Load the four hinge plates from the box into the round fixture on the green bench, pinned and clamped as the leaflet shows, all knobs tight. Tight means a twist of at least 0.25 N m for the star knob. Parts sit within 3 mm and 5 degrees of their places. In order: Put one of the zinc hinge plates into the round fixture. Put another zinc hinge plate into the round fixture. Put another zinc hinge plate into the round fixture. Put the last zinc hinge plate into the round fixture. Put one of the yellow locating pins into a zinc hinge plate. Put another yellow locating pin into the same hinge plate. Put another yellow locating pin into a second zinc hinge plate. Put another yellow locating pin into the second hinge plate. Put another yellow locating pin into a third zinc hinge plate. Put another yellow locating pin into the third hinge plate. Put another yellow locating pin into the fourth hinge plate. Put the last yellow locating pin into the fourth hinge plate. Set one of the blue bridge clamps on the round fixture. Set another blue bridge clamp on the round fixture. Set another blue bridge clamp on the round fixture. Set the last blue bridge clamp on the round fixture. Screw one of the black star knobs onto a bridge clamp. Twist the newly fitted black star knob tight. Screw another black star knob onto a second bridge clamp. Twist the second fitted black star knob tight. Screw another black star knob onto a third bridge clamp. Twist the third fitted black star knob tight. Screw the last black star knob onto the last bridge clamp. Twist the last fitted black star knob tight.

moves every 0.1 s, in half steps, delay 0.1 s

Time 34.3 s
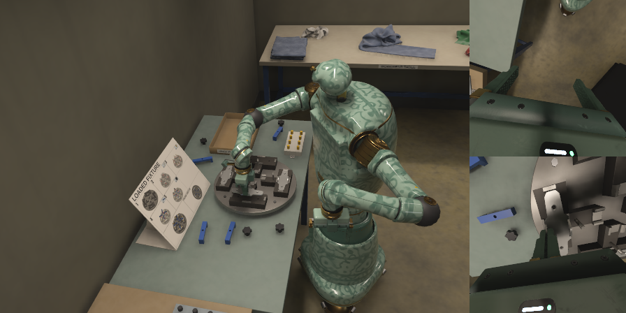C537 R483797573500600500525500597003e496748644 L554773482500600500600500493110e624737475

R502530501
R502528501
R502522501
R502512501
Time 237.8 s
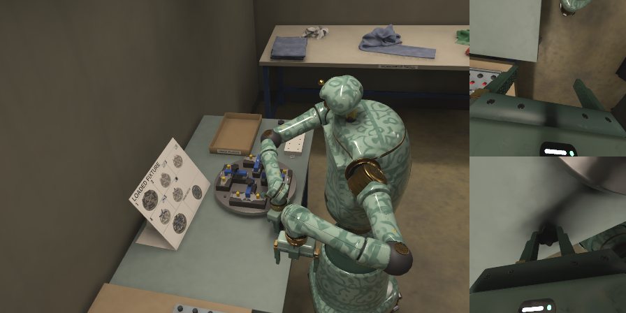C537 R515820543500600500553499585035e514758614 L523773457500600500594500467110e589737432

R500466529498450499500e488474530
R499464541498428499500
R499468548500420500500
R499470548500416500500
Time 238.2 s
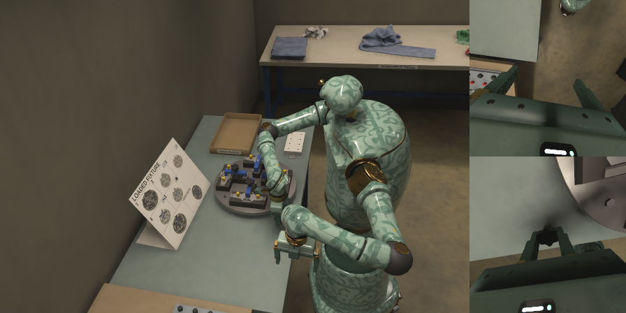C537 R515813550500600499514501599035e511752621 L524773457500600500594500467110e589737432

R500472546501416498500
R500474544501416498500
R500476544500416500500
R498476543500416500500
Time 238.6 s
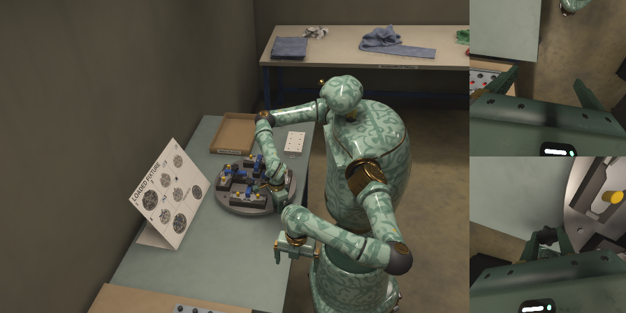C537 R515808559500600500453500588035e509742629 L524773457500600500594500467110e589737432

R498476543500416500500
R498478543501416498500
R500478544501416498500
R501478542500416500500
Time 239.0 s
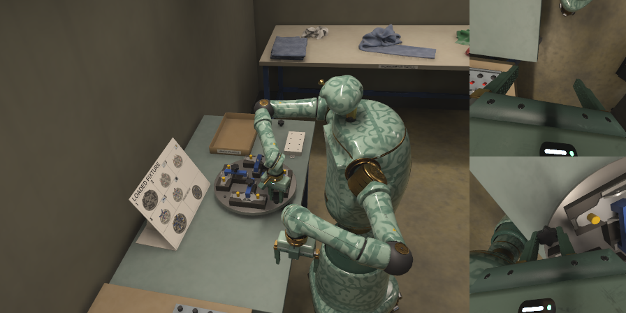C537 R515803569500600500410500543035e509733638 L524773457500600500594500467110e589737432

R499478541500416500500
R499478541500416500500
R499478541498416499500
R500480544501416498500
